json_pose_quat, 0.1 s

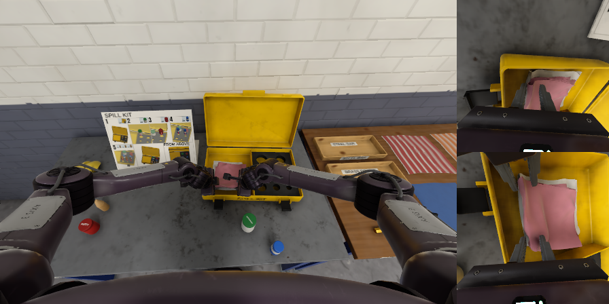R 524 -49 48, 35 19 -92, 94 -9 34, 26. L 527 66 49, 34 -22 -92, 94 6 34, 26. Base. Head 0 52. Camera 133 0 798, 62 0 -79, 0 -100 0
{"right": {"position": [0.524, -0.049, 0.048], "rotation": [0.050, 0.711, 0.673, 0.198], "gripper": 0.026}, "left": {"position": [0.527, 0.066, 0.049], "rotation": [0.201, 0.685, 0.699, 0.043], "gripper": 0.026}, "base": [0.000, 0.000, 0.000], "head": [0.000, 0.899]}

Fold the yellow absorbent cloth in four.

{"right": {"position": [0.518, -0.050, 0.054], "rotation": [0.051, 0.711, 0.673, 0.198]}, "left": {"position": [0.521, 0.066, 0.055], "rotation": [0.201, 0.685, 0.699, 0.044]}}
